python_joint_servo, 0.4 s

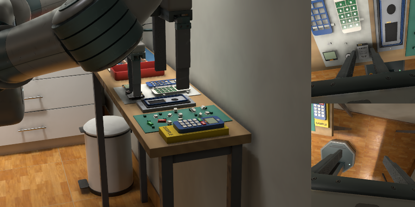R joints 131 67 -100 124 -61 104 -121, 417 -362 255, 0 0 -100, 0 -100 0, 128. L joints 96 49 -98 125 -89 84 -105, 490 223 30, 0 -1 -100, -2 -100 1, 44. Torso joints 599. Camera 92 -1325 555, 27 90 -34, 95 -30 -3
right.servo_j([2.292, 1.174, -1.749, 2.156, -1.065, 1.820, -2.120])
right.gripper.move(0.128)
left.servo_j([1.682, 0.857, -1.717, 2.190, -1.550, 1.471, -1.833])
left.gripper.move(0.044)
torso.move(0.599)

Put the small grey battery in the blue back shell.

left.servo_j([1.672, 0.855, -1.721, 2.185, -1.561, 1.466, -1.835])
